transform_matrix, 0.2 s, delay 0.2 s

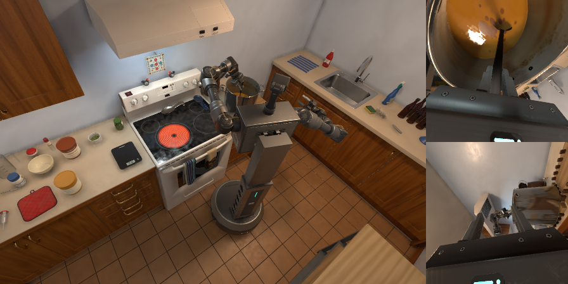R 418 -533 1174, 70 64 32, 29 16 -95, 60. L 586 -39 1214, -1 -50 -87, 58 -71 40, 21. Base. Camera -791 603 2302, 60 -20 -78, -22 -97 7
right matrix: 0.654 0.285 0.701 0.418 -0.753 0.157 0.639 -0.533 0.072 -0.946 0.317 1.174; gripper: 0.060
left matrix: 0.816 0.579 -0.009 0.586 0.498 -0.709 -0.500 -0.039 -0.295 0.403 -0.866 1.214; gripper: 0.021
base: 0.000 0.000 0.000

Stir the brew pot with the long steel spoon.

left matrix: 0.787 0.616 0.018 0.585 0.575 -0.723 -0.384 -0.002 -0.224 0.313 -0.923 1.221; gripper: 0.000
